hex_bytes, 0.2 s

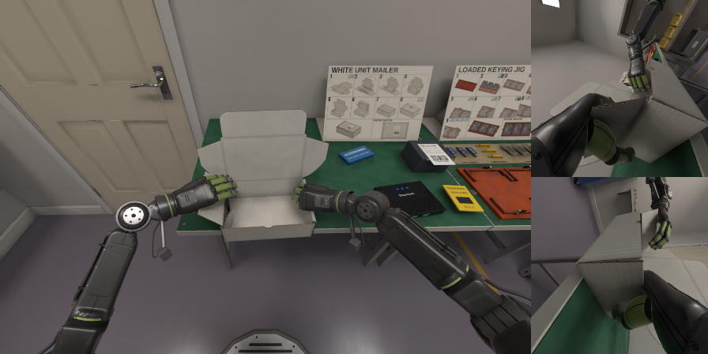R 123 551 415, -12 71 70, -99 -13 -4, 5, tips 13 35 124, 21 53 125, 4 56 125, -13 58 122, -28 60 109. L -122 487 378, 41 66 63, -82 57 -6, 66, tips 15 -5 124, 21 -87 125, 4 -86 125, -12 -87 122, -28 -89 109. Base. Head 0 47. Camera 585, 0 73 68, 100 0 0

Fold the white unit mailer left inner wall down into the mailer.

800800800800800800FFF8008008008008008008008008008008008008008008008008008008008008005468007F980D8008008008008008008008008008008008007FE804802800800
